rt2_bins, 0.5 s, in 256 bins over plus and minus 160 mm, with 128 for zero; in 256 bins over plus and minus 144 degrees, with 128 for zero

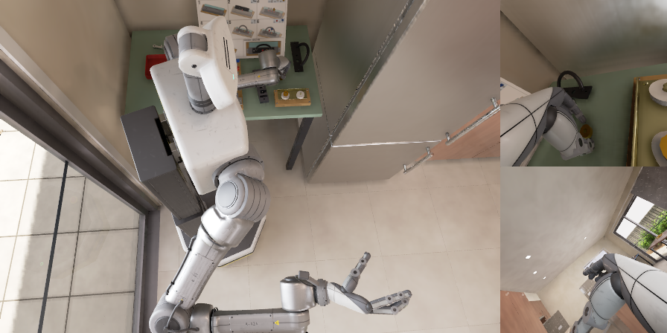R 311 -532 469, 96 24 14, 18 -91 37, 104, tips 9 -10 133, 25 112 135, 7 113 135, -11 113 131. L 526 400 16, 1 0 -100, -89 -45 -1, 18, tips 15 -27 134, 16 -76 136, 7 -47 80, -11 -44 71. Base. Camera -22 -415 1263, 16 32 -93, 92 -39 2

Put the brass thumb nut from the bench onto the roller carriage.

0 128 128 128 128 128 128 0 128 128 128 128 128 128 128 128 128 128 128 128 128 129 129 128 128 128 255 129 123 128 129 134 128 128 128 128 128 128 128 128 128 128
